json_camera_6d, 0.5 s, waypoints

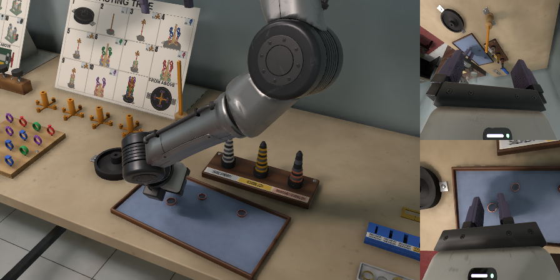R -79 92 949, 21 35 91, 93 21 -29, 29. L -99 -311 1055, 10 93 35, 92 -22 32, 94. Base. Camera 670, 0 -82 -57
{"right": {"position": [-0.079, 0.092, 0.949], "rotation": [0.292, -0.915, 0.279, 0.933, 0.208, -0.295], "gripper": 0.029}, "left": {"position": [-0.099, -0.311, 1.055], "rotation": [-0.370, -0.291, 0.882, 0.924, -0.216, 0.316], "gripper": 0.094}, "base": [0.000, 0.000, 0.000]}

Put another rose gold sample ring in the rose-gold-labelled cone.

{"right": {"position": [-0.079, 0.112, 0.963], "rotation": [0.292, -0.915, 0.280, 0.933, 0.208, -0.295], "gripper": 0.029}, "left": {"position": [-0.099, -0.311, 1.055], "rotation": [-0.370, -0.291, 0.882, 0.924, -0.216, 0.316], "gripper": 0.094}, "base": [0.000, 0.000, 0.000]}
